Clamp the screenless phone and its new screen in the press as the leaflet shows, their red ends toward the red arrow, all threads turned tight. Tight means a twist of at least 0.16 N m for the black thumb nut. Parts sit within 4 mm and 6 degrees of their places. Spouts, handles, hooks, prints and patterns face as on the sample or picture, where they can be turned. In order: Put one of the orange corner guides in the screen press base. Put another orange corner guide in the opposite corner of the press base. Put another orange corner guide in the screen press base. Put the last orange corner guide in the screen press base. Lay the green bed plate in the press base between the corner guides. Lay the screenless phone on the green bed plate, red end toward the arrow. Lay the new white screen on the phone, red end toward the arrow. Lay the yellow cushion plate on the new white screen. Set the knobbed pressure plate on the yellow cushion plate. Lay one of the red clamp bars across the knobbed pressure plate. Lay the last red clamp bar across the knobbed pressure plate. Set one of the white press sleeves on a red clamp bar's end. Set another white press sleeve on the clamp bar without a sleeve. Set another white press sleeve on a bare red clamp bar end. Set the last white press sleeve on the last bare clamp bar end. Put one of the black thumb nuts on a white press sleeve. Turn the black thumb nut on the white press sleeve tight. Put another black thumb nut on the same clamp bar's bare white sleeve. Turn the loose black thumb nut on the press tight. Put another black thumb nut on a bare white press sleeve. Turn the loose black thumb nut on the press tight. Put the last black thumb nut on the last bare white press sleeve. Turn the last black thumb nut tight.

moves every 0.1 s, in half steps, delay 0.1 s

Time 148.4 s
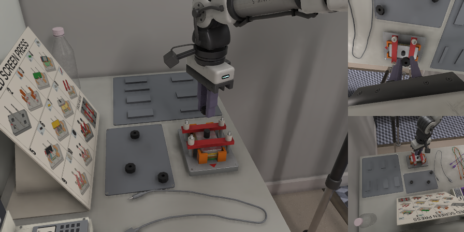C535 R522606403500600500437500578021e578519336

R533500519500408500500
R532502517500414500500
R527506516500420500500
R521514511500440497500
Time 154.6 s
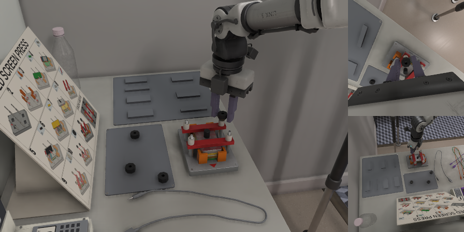C535 R531615408500600500592500461030e575521337

R500500500500392500500
R500500500500394500500
R500500500500394500500
R500500500500392500500
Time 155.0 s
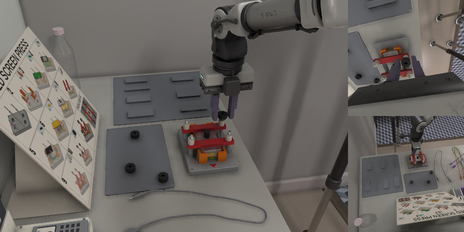C535 R531615408500600500593500537030e575521337

R500500500500392500500
R500500500500392500500e500504500
R500500500499394501500
R500500500499394501500
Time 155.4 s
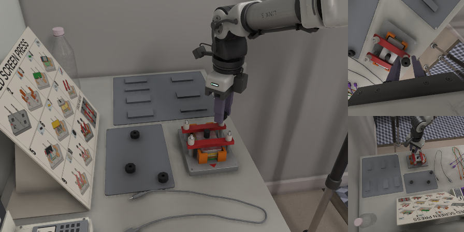C535 R531615408500600500539500592030e575521337

R500500500500392500500
R500500500500392500500
R500498500500392500500
R500498500500394500500
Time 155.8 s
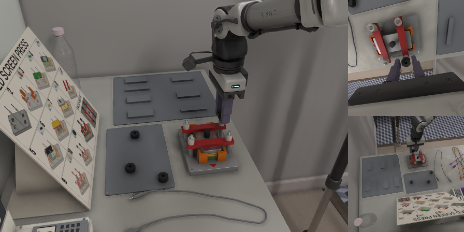C535 R531614408500600500462500593030e575520337

R500500500500394500500
R500502500500392500500
R500500500500392500500
R500500500500394500500e500502500
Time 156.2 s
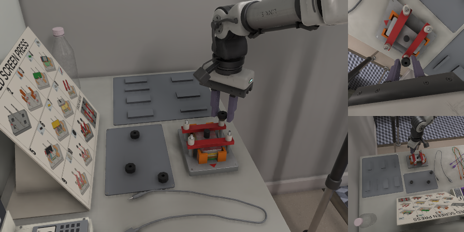C535 R531614408500600500408500539030e575519337

R500500500500400500500
R500500500500436500500
R500500500499476499500
hold
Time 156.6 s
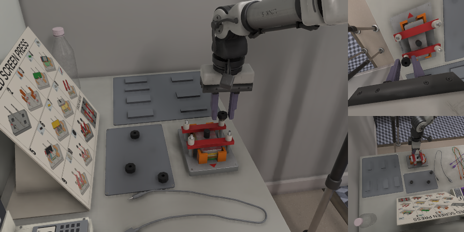C535 R531614408500600500400500492030e575519337

R500500500500500500485
hold
hold
hold
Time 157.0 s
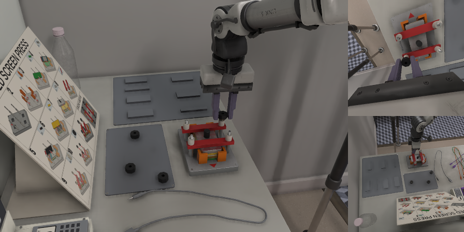C535 R531614408500600500400500492021e575519337

hold
hold
R500500500500546500500
R500500500500594500490
R500500500500614500500
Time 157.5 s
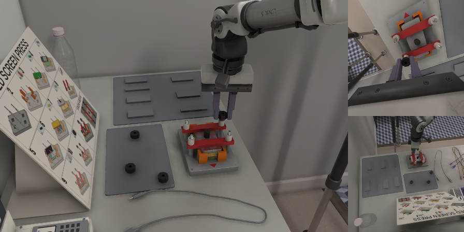C535 R531614408500600500403500525021e575519337

R500500500500614500500
R500500500500614500500
R500500500500614500500
R500500500501614499500
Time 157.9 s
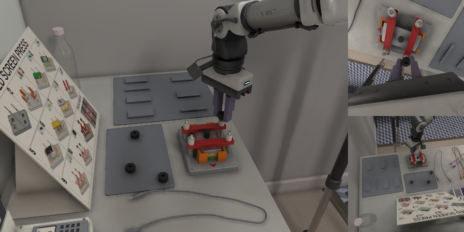C535 R531614408500600500453500588021e575520337

R500500500501614499500
R500500500500614500500
R500500500500614500500
R500500500501614499500
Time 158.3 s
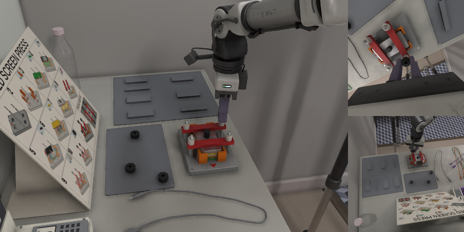C535 R531614408500600500534500594021e575520337

R500500500501614499500
R500500500500614500500
R500500500501614499500e502510496
R500500500501614499500
